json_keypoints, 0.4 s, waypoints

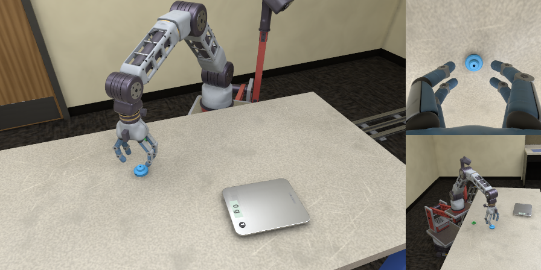R 944 -129 70, 1 1 -100, 0 100 1, 65, tips 19 -41 147, 18 40 147, -18 41 147, -18 -41 147. Base. Camera 1566 245 708, -76 -19 -62, -24 97 0
{"arm": {"points": [942.9, -129.9, 190.0, 943.9, -171.8, 69.8, 943.9, -86.7, 70.2], "thumb": [18.6, -40.7, 146.7], "index": [18.4, 40.4, 146.8], "middle": [-18.4, 40.8, 146.7], "ring": [-18.4, -40.6, 146.5]}, "base": [0.0, 0.0, 0.000]}

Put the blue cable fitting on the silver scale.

{"arm": {"points": [940.6, -129.5, 153.3, 941.7, -167.0, 33.1, 941.6, -90.8, 33.4], "thumb": [18.6, -38.1, 146.8], "index": [18.4, 37.9, 146.8], "middle": [-18.4, 38.4, 146.7], "ring": [-18.4, -38.1, 146.5]}, "base": [-0.1, 0.1, 0.000]}
